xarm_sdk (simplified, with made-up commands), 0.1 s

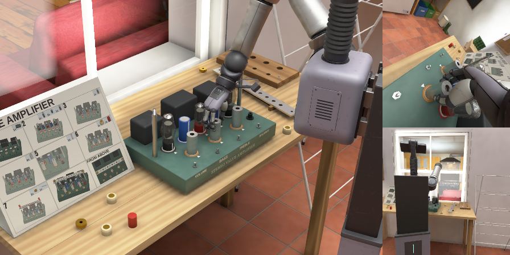R 384 -71 113, 0 0 -100, 34 94 0, 27, tips 14 18 105, 22 56 105, 3 58 105, -8 37 47. Base. Camera -132 1366 1080, 32 -78 -54, -92 -39 2
arm.set_servo_cartesian([384.1, -71.4, 113.5, -179.9, 0.3, 159.9])
arm.set_gripper_position(281)
arm.move_thumb(13.7, 17.8, 104.6)
arm.move_index(22.1, 56.4, 105.4)
arm.move_middle(3.3, 57.6, 105.3)
arm.move_ring(-8.2, 36.6, 47.2)
base.move(0.0, 0.0, 0.0)

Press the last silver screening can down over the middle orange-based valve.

arm.set_servo_cartesian([387.0, -75.9, 142.8, -180.0, 0.3, 159.7])
arm.set_gripper_position(335)
arm.move_thumb(13.6, 14.7, 104.5)
arm.move_index(21.0, 59.3, 105.4)
arm.move_middle(3.3, 60.9, 105.2)
arm.move_ring(-8.2, 36.7, 47.3)
